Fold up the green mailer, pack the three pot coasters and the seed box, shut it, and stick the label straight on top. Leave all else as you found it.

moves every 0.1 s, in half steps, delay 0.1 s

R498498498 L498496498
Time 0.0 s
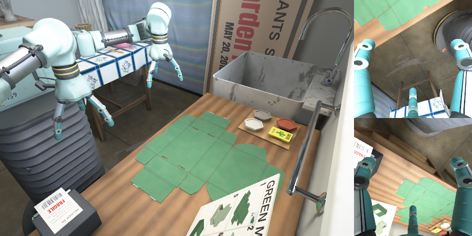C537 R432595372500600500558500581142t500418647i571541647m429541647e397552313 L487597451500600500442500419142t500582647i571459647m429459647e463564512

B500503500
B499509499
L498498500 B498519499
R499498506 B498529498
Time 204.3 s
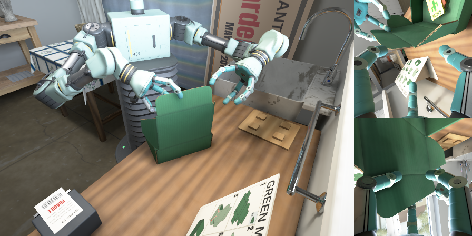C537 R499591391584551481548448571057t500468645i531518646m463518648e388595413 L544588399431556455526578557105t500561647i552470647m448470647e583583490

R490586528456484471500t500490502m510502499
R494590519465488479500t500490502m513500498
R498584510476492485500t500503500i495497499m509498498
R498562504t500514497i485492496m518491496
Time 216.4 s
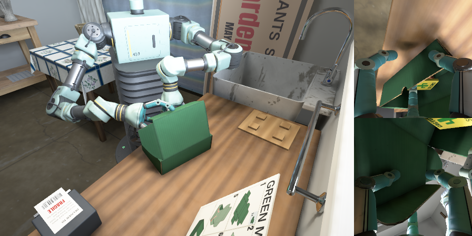C537 R495610391599514490513481597061t500464646i531517647m462521648e379622431 L500638423509597476595499530068t500542647i536479647m463479647e560577463

R501498503m515492497
Rm515492496
hold
Rm514491496 Lm509503499
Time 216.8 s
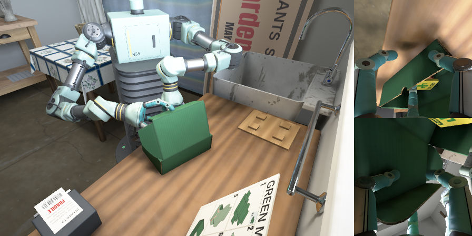C537 R495609391599513490512481597059t500464646i531518646m466520648e379622431 L500638423509597476595499531068t500541647i536479647m463479646e559577463

Rm514491496 Lt500500499
R503506499m515491496
R503510497 Lm510503498
R504512495m515490495
R506516492t500499501m515490495
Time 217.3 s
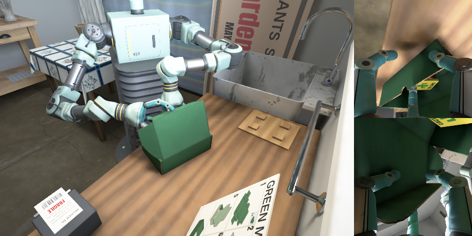C537 R496609391599513490512481597057t500464646i531518646m467520647e379622431 L500638423509597476595499531067t500541646i536479647m463479646e559577463

R506516492
Rm516489495
R502504496503498503500 Lt500500501
R497486501508494508500t500497500 Lm510503499
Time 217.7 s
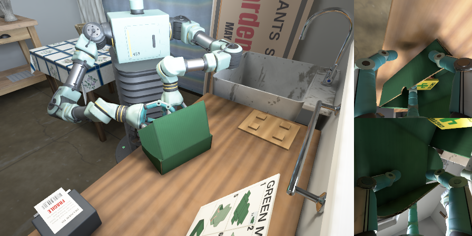C537 R496610391599512490512482598057t500465647i531518646m466520647e380622431 L500638423509597476595499531067t500541646i536479647m464479646e559577463

R494462504512492512500m518489494
R490440504518496519500t500499500
R481422505523502523500t500501500
R463408500528508527500m507495497 Lm511504498
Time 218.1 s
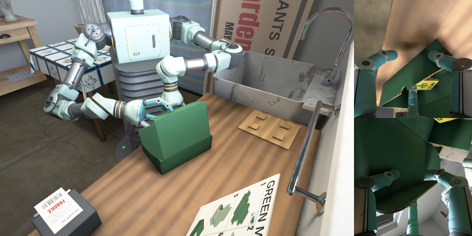C537 R495605391598518494510477597050t500463647i531518646m477513644e379618428 L500637423509597476595499531067t500541647i536479647m464479647e559577463

R439402500532512531500m503497499
R413400507539514536500m499500501 Lm509503498
R400408510544514540500t500499500i501501500m492505503 Lm505502499
R405422503548514540500m489507504
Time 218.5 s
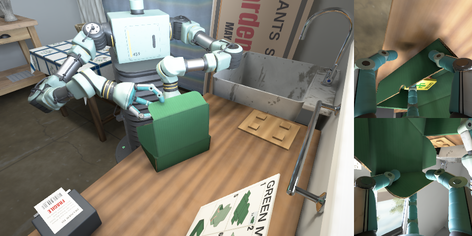C537 R486592391594534493521463591047t500464647i531518646m480510643e374604421 L500638423509597476595499531063t500542647i536479647m470481646e560577463

R424442496548512535500t500497500i503502500m487508503 L497496501499492502500m502500500
R451462488547512528500t500497500 L494494498497472507500m501499500
R472476484545510523500t500495500i504503500m492505500 L493484495495460511500m500499500
R486486481542510518500i503502500 L493468495493462510500m498499500
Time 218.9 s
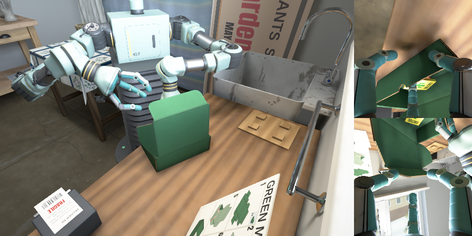C537 R475584390586552497534447578061t500461647i534519646m467518647e368588418 L499637423509597476593500537063t500542647i536479647m470481646e559577463

R493492480541510515500t500495500i505503500m495504500 L496446498495474507500m495499501
R497494477539510514500 L501422503m495499501
R498498473540510513500t500495500i505503500m495503500 L517408511500494506500t500502500i502499500m494498501
R501498472542510513500 L540410528500498515500m496498500
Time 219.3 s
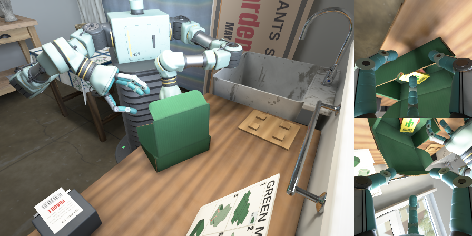C537 R473584387582558504542436565072t500456647i538522646m462522646e371583415 L499632422509597475587504549065t500542647i536479647m466480647e559576462

R502500470542510513500t500495500i505502500m495503500 L572418546502500527500t500504500i504498500m495497500
R502500470541510515500i503502500 L603424565502502538500
R504498471539510514500t500495500i505503500m495503500 L626424573500504546500t500505500i504497500m495497500
R502498470539510514500 L641418568501504550500
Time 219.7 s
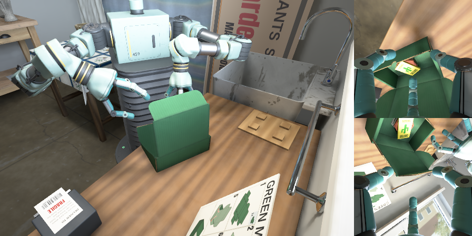C537 R473584382578561513549427547082t500451647i543524647m458525646e377579412 L506619427499597476586513550074t500545647i539478647m461478647e570571471

R502500470539510514500t500495500i505503500m495502500 L644412550500504552500t500506500i505497500m495497500
R498500469539510514500t500496500 L645402522499504554500
R498502469541510515500t500495500i504502500m496502500 L642398493499504554500t500505500i505497500m495497500
R499500467542512513500t500496500i503502500m497502500 L634396465499504554500
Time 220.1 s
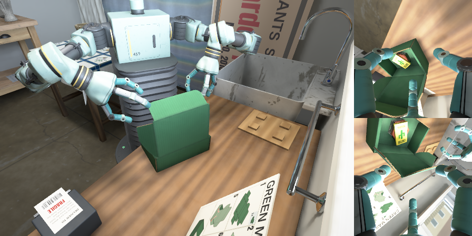C537 R473584377574564523558423527094t500445647i548528647m452527647e383575410 L529605435470593477579538548086t500551647i544475647m456475647e588574496

R501502468542512513500t500495500i505503500m495503500 L617404439499504554500t500505500i505497500m495497500
R499502467541512515500 L586416408499504554500
R498500473534510512500 L556434383499504554500t500505500i505497500m496497500
R499500482523506507500m499501500 L526452361498504551500
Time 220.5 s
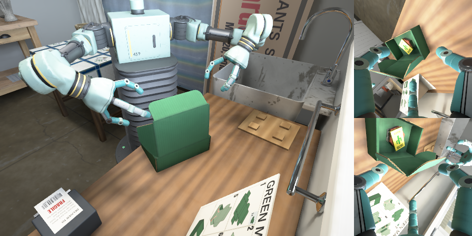C537 R473585372570563533565424506105t500440647i552530647m448530647e391570408 L545591426445581478567558546097t500556647i549472647m451472647e592572503

R497498492 L506468362498502545500t500504500i503498500m497498500
L496478377500502537500
R497496503502500501500 L493484408499500528500
L494490443
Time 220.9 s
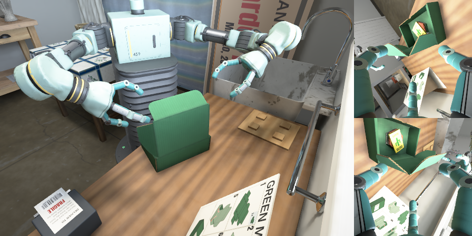C537 R473585370570562536566425499106t500440647i553531647m447530647e395568407 L547586407428567479554571545104t500560647i552470647m448470647e583569487

hold
hold
hold
hold
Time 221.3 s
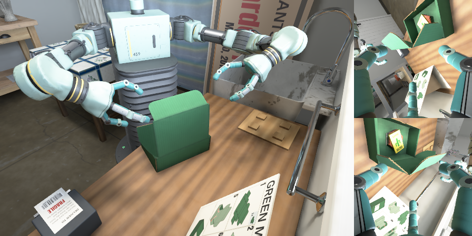C537 R473585370570562537567425499106t500440647i553531647m447530647e396567407 L546585400424561479548575545105t500561647i552470647m448470647e578568480

hold
hold
hold
R498498506
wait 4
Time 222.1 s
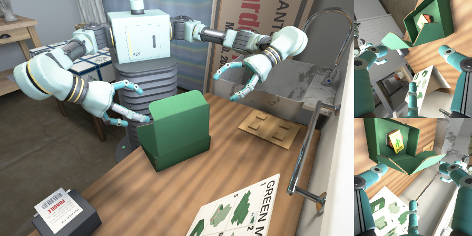C537 R473585370570562537567425499106t500440647i553531647m447530647e395567407 L546585400424561479548575545105t500561647i552470647m448470647e578568479

R508504497500496500500 L486504503500496500500
R516510492500492500500t500499500 L475508503500490500500
R526516485498488499500 L462514502500484500500
R530518485498486499500 L457516499500480500500i501500500m499500500
R531520487498486499500 L453518498500478500500
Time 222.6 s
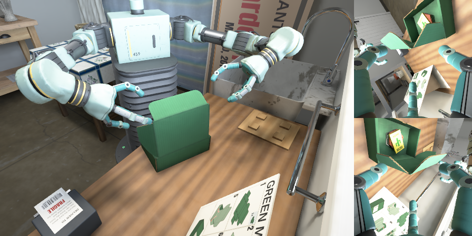C537 R474587369568562539567425501106t500439647i553531647m447530647e400566407 L544586400425562476547575547105t500561647i552470647m448470647e579571481

R531520494498488499500 L451520497500478500500
R529520504 L453522493
R529522512 L454524491
R527524518499498502500 L459524489
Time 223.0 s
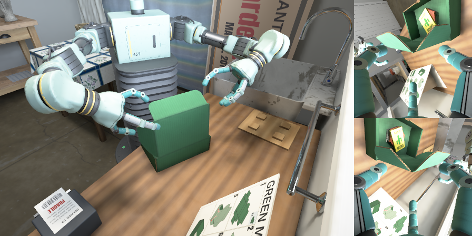C537 R479590367566562543566425506106t500439647i553531647m447530647e413563407 L537589399428562468542575552106t500561647i553470647m447470647e581577484

R526526522499500502500t500501500i499499500m501499500 L462524488500496500500t500498500i499501500m501501500
R521520526500510500500t500506500i492496500m508496500 L466520494500488500500t500493500i493504500m507504500
R516514533500520500500t500501500i499499500m501500500 L465514500499478502500t500499500i499500500m501501500
R512508540501532498500t500510500i488493500m512493500 L463510506499470502500t500496500i495502500m505503500
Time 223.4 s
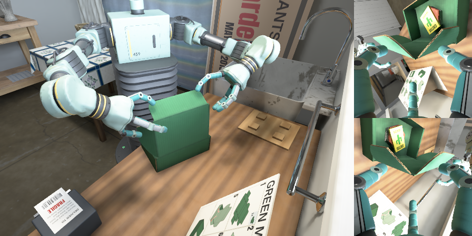C537 R483594369565562543567426506102t500440647i551530647m449529647e413566407 L532593397429562466540575553102t500559647i551471647m449471647e579581483

R511504541501538498500t500501500i501500500m499500500 L459506509499462502500t500486499i484509499m517509499
R509502541499536497500t500502500i499500500m501499500 L460506512498466499500t500498499i498501499m502501499
R509502536495526502500i498499500m502499500 L463504510500476496500t500496499i495503499m505503499
R507504529491512507500t500510499i483490498m517490498 L471504507501490487500t500501500i505498500m495497500
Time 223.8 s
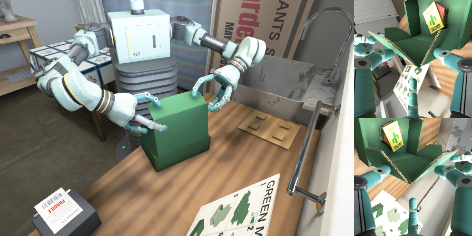C537 R486596373572562532567426495093t500444647i547527647m453527647e399577407 L527595397436562455531575559080t500551647i540476647m460477647e581586487

R507504525486498512500t500523497i469482492m531482492 L478506506503502482500
R505506519483490515500t500527496i470482491m530483491 L482506506503510477500t500498501i496502500m504502500
R504506517480486516500t500500501i511506502m489506502 L484508506504514476500t500495500i490505499m510506499
R504508517480484517500t500495501i522509505m480511505 L484508506505516474500
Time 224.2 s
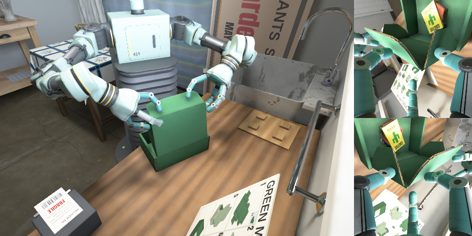C537 R486597377571566525569428496055t500455646i526517643m474515643e395578408 L524596398441566453533573560087t500553646i544475647m456475647e580585486

R504510517480482517500t500493501i527511505 L484510506505516474500t500494500i492505499m508505499
R503512519479486519500t500501501m495503501 L486510507503514471500t500492499i494504499m506504499
R500514520474490520500t500501500i500499500m503499500 L485514509503508467500i494504500m505503500
R500514522470496520500t500506500i487493499m510495499 L485516511502504464500t500492500i495505500m504502500
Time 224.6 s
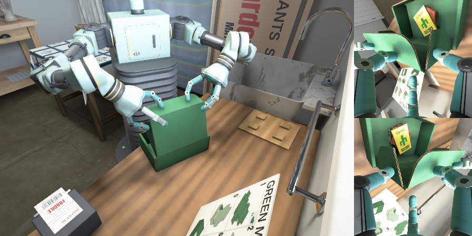C537 R486598379562576523576435510080t500453647i545525647m461522646e397574407 L522598399448575459548565559068t500549646i534479646m468481645e579580482

R497516523467498521500t500506499i486493498 L483518515502500460500t500492500i495505500m504502500
R496518524467500521500i489495498 L482520516500500459500
R495522528467500521500t500507499i492496499m505497499 L481524518500500459500i497505499
R490528533470496520500t500507499i495496499m504497499 L479530524501504461500
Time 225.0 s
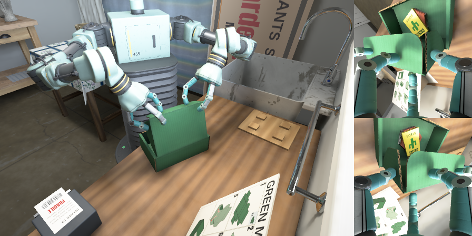C537 R486601381553584511582446521063t500457646i535520646m470518646e396572407 L520600401462584461560554559059t500545646i529480646m472484645e578574480

R485538541473492519500t500508499i496495500 L473538532503508467500t500492499i495505499m503502499
R482548547475490518500m503498500 L471548538502512468500
R482556549475488518500t500505499i495496499 L470558541502512470500m503502499
R482560547476488516500t500506499i494497499m502499500 L470562540500512470500m502501500
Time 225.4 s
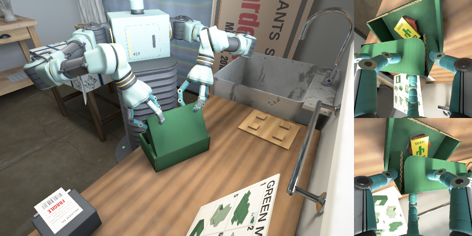C537 R484605386544590499586458530056t500460646i532519646m474515645e393571407 L517605405477589462570543557054t500542646i529482645m474485645e576570477

R483562545475488513500i494497499 L472564540497512471500
R483564541472490514500t500503500i497499500 L474564535496510468500t500497500i498501500m500500501
R488564534468494515500t500499500i501500500m499500500 L477564529496506464500t500501500i500499500m499500500
R490562528464496518500t500498500i502501500m498501500 L480562522497502460500t500502500i501499500m498499500
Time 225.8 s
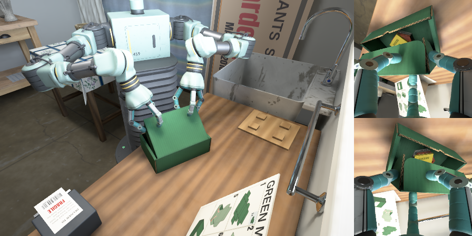C537 R481613392539592492586467539053t500461646i531518645m475514645e390573408 L513613410486592462578533553051t500541646i528483645m476486645e575571476

R492560525462500519500t500497500i503501500m497502500 L483560519496500457500t500502500i502498500m497498500
R494548519467500516500t500498500i503502500m497502500 L487548514498500464500t500501500i502498500m497498500
R496532514 L493532510497500475500
R500516506m499501500 Li500498500
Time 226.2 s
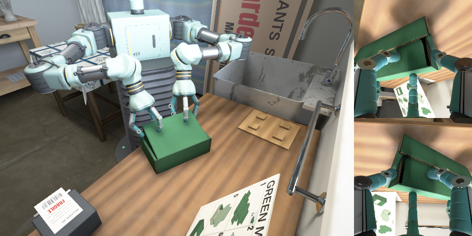C537 R479624396530592474588484546060t500458646i535519646m472515645e392575408 L511623414506591460585517550059t500545647i531482645m472485645e569570470

Rt500502499 L501506503i499498500
Rt500502500
Rt500502500 Lt500499500
Lt500497500m501500500
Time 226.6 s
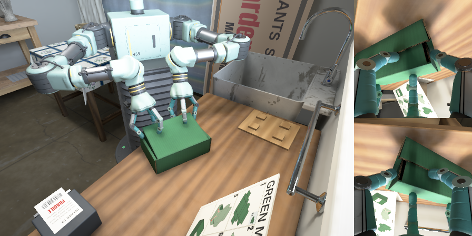C537 R479626396528591469588489546061t500459646i535520645m471516645e393575408 L510625414511591459586512550060t500545647i532480645m472484645e567569468

R497502503506500502500t500499500i502501501m499502501 L503502503505500504500t500498500i501498500m499499500
R490506504518498503500 L504506510513502514500
R482510506530496506500t500497500i504502501m491507501 L508510516521502522500t500501500i505496500m492495501
R478512506539496506500m490508501 L510512522525504528500i506498501m489493502
R476512505542496509500t500497500i503502500m488507501 L509514525528504531500t500503500i506498501m488493502
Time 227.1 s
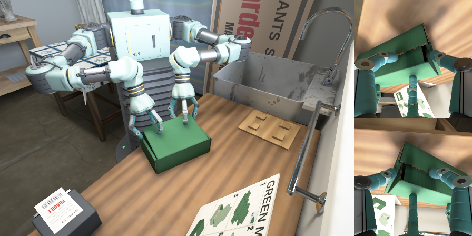C537 R478627397527593475588487546065t500457646i537521646m468519645e392575408 L511626415506593464585514550063t500544647i533479645m469482645e569571470

R478512506543496512500m491505501 L508512523531504530500t500502500m490494501
R481512505542496513500t500497501i502502500m493503501 L506514522533504529500t500503500i503499500m492496500
R482512506541496515500 L506512518534504527500
R483496504534496512500 L506496518529504523500t500501500i502500500
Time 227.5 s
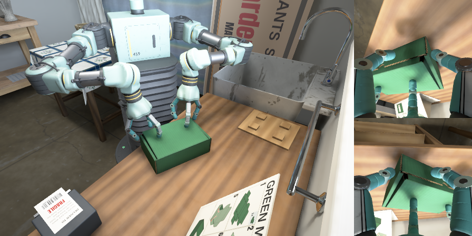C537 R474629398522598499588481544081t500454647i540523646m455528647e392576408 L512629419490598480584519551081t500547647i539477646m455473646e572576474

R485468505524498510500i501500500m501497500 L505466515m500501500
R480442502510492507500t500502500i499499500m506494500 L509442519511508505500t500498500i499501500m503502500
R469430502500478506500t500505499i494496500m504497500 L516432529504520495500m504503500
R452436499493464506500t500514497i483490496m514492498 L528438542502536490500t500499500i499500500m505503500
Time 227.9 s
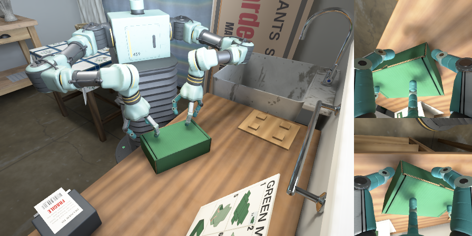C537 R472625399517598511588480544080t500454647i540523646m456525647e393573408 L513625422482598491583520551081t500546647i540477646m455474646e574576475

R436452497490452509500t500503500i498499500m504498500 L536452554502548486500t500491498i489507498m511506499
R426464495487444510500t500501501i500500501m504498500 L543464562503556484500t500497500i497502500m503501500
R420472494485440509500t500498501m502499501 L548472566503560484500t500496500i497502500m504502500
R415474495485438511500t500503500i499499500m504498500 L549474569501562483500t500496501i498501501m504502501
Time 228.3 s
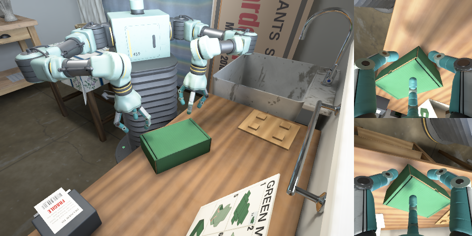C537 R463618398510599509575486564066t500460647i534520646m463522646e389565408 L518618429487599496594514530067t500541646i534480646m462478646e577567478

R415476495485438511500i498499500m504497500 L550476571501562483500
R417476496486438512500t500505500i496498500m504497500 L548476570501562481500t500495500i496502500m504503500
R419478496487440510500m504497500 L547478568503560484500m504503500
R434480498490452509500t500504499i495497499m505497499 L538482555502548486500t500497499i496502499m504503499
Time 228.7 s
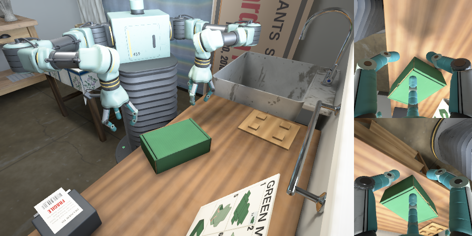C537 R450615397503600504552495586058t500464646i532518646m467519647e381559410 L526615439495600499600505499058t500536647i532482646m466480647e582560485

R455486498493468506500t500513496i483490494m517491494 L526488537502532490500t500490497i488507496m513507496
Rt500503499i495497499m505498499 Lt500500501i500500501m502501500
Rt500497502i504502502m497502502 Lt500502501
Ri509505503
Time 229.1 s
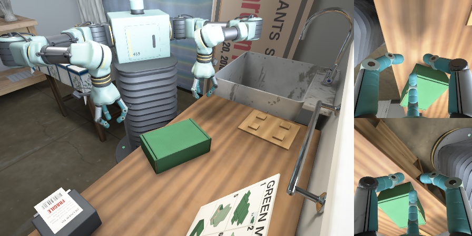C537 R443613396500600500536500593035t500473644i521512643m478513643e375555413 L530613445500600500598500482043t500530645i525486644m474485645e584556489

hold
Rt500498500m498501500
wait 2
R502496501
hold
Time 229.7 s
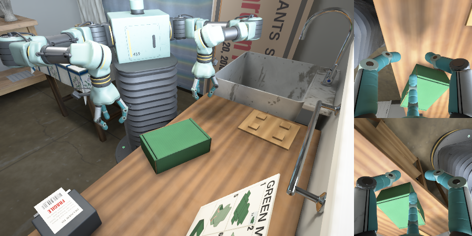C537 R443613396499600500536500593053t500465647i530517646m470517647e375555413 L530613445500600500598500481053t500534647i530483647m470483646e584555489

hold
hold
hold
R499498502 B500497501
B499487505
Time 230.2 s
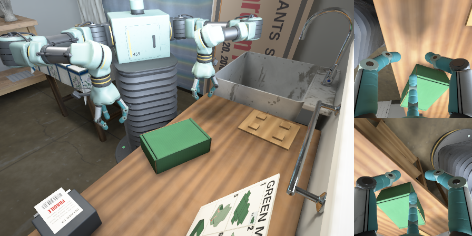C537 R443613396499600500536500593053t500465647i530517646m470517647e375555413 L530613445500600500598500481053t500534647i530483647m470483646e584555489

B497472511
B496457516
B495446520
B495439522
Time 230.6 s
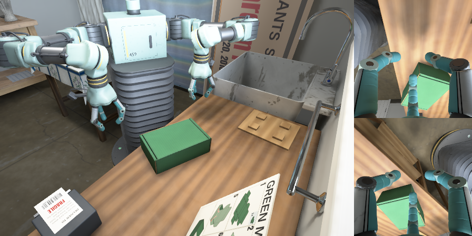C537 R439613393499600500533500594053t500465647i530517646m470517647e368555408 L524613445500600500599500484053t500534647i530483647m470483646e576555490

B495436524
B495437524
B495443522
B496453518
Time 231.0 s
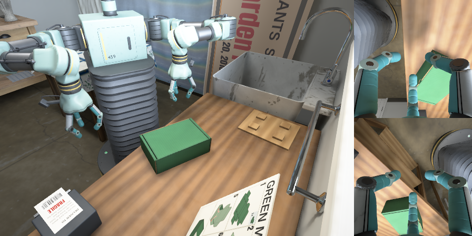C537 R421613384500600500527500596053t500465647i530517646m470517647e353555395 L504613441501600500600499490053t500534647i530483647m470483646e554555490

B497466512
B498481507
hold
hold
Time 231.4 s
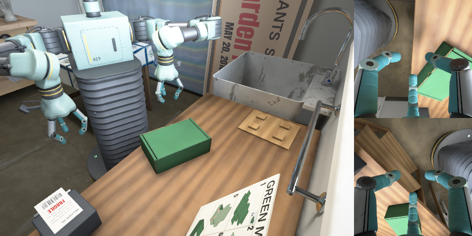C537 R412613379500600501523499597053t500465647i530517646m470517647e344555387 L492613439501600500600499494053t500534647i530483647m470483646e541556490

hold
hold
hold
hold
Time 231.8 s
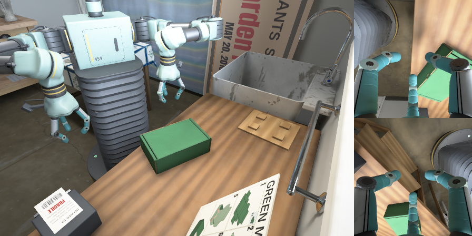C537 R414613379499600500523500597053t500465647i530517646m470517647e344555387 L494613440500600500600500494053t500534647i530483647m470483646e541555490

hold
hold
hold
hold
